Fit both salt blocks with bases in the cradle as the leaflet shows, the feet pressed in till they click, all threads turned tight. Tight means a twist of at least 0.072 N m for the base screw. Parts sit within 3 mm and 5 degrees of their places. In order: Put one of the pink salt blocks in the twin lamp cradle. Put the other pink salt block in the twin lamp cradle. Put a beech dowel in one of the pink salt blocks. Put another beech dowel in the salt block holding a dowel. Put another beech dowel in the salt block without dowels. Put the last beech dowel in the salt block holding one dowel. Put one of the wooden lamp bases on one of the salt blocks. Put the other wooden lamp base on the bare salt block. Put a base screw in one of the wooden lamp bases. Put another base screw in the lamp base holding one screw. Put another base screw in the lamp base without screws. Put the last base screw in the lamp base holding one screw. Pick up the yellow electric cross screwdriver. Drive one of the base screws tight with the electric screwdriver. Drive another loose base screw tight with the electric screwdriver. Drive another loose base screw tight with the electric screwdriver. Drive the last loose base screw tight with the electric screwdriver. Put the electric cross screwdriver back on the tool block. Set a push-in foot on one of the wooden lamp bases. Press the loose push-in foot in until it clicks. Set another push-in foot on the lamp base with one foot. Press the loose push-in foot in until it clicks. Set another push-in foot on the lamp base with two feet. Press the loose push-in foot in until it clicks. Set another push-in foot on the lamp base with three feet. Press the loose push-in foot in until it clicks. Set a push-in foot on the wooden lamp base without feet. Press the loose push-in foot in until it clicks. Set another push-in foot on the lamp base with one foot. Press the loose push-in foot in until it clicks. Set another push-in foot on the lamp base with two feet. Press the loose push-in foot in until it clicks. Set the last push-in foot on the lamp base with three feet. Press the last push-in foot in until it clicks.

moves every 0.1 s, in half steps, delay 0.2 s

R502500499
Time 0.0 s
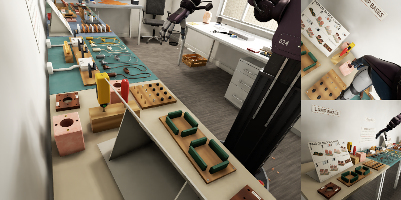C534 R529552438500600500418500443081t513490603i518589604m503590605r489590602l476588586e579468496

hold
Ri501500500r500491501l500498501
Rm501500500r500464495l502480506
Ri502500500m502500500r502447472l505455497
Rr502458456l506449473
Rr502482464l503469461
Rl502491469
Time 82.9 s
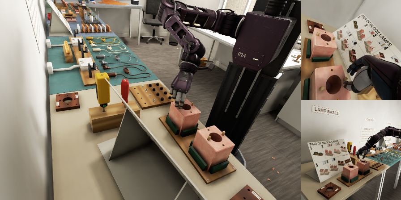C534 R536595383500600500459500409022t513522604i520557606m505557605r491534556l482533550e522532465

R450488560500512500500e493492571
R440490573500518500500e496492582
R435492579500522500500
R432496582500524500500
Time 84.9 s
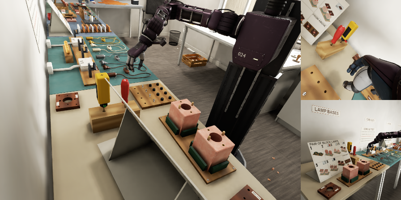C534 R490591437500600500420500439022t513522604i520557606m505557605r491534556l482533550e529536516

B525500500
B537500500
B547500501
B555500501
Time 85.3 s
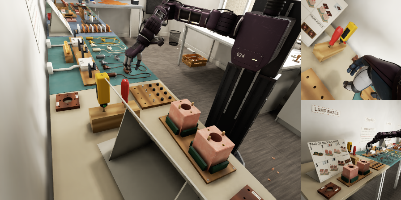C534 R487590435499600499420499439022t513522604i520557606m505557605r491534556l482533550e525536512

B560500500
B562501500
B561501501
B556500501
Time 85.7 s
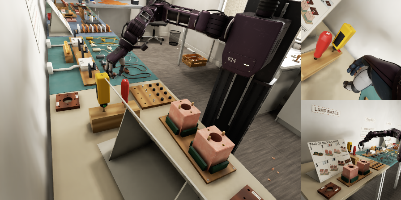C534 R468591415500600499421500439022t513522604i520557606m505557605r491534556l482533550e509536496

B549500500
B540500500
B528500500
B515500500
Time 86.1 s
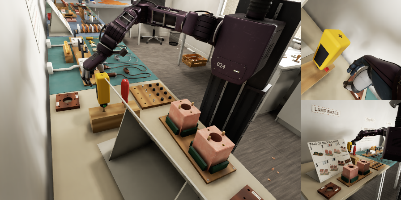C534 R451591398500600500421500439022t513522604i520557606m505557605r491534556l482533550e492536478

hold
hold
hold
hold
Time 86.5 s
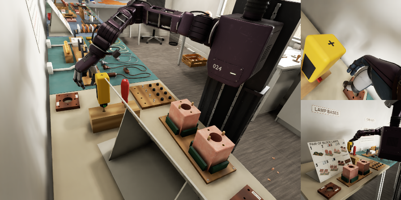C534 R448591394500600500421500439022t513522604i520557606m505557605r491534556l482533550e487536472

hold
hold
hold
R479506508500502500500t500494500i500506500m500506500
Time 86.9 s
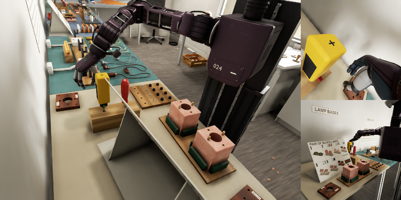C534 R448591394500600500421500439022t513522604i520557606m505557605r491534556l482533550e487536472

R455514517500506500500t500487500i500513500m500513500
R430524526500510500500
R419528531500514500500
R412534533501516502500
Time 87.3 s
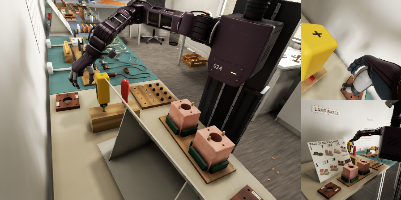C534 R442593396500600499419500441039t513514604i520566606m505566605r491534556l482533550e486536472

R410538534501518502500
R412544533501520502500
R416548532501520502500
R425556529501516502500e479516448
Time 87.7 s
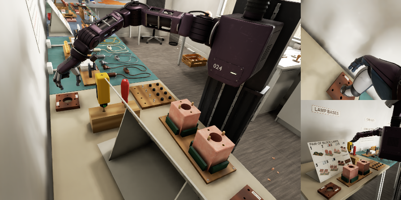C534 R426599402501600500414500449048t513509604i520570606m505570605r491534556l482533550e484538467

R438560524501512502500
R461556515501508502500
R483546507501506502500
R497528503
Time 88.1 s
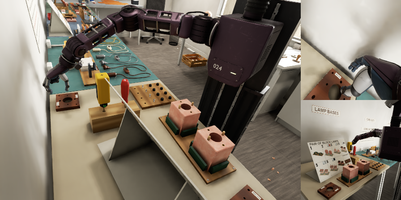C534 R410611409501600500408501460048t513509604i520570606m505570605r491534556l482533550e481541458

hold
hold
hold
R504514499
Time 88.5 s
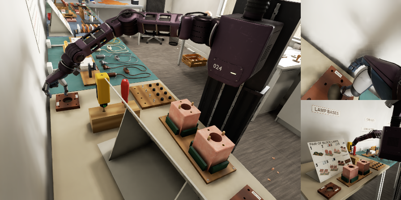C534 R408616409500600500408500462048t513509604i520570606m505570605r491534556l482533550e480544454

R504530499
R504538499
R504536499
R504532499
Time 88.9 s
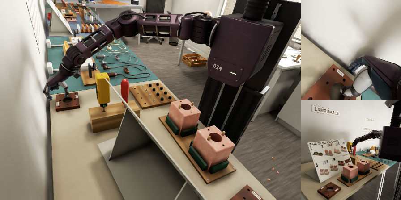C534 R408620409500600500408500462048t513509604i520570606m505570605r491534556l482533550e480546453

R504528499
R502518499
hold
hold
